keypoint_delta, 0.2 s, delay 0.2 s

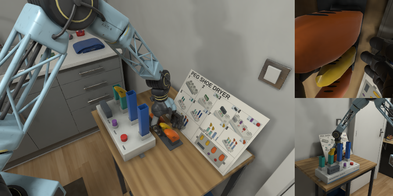R 78 702 604, 16 98 -14, 86 -7 50, 63, tips 0 -44 176, 30 54 178, 0 42 179, -30 55 178. Base. Camera 753, -2 64 77, 100 3 0

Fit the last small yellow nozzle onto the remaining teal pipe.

R500500500535497520465503480t500513499i500500500m500469494r500500500 B500500500
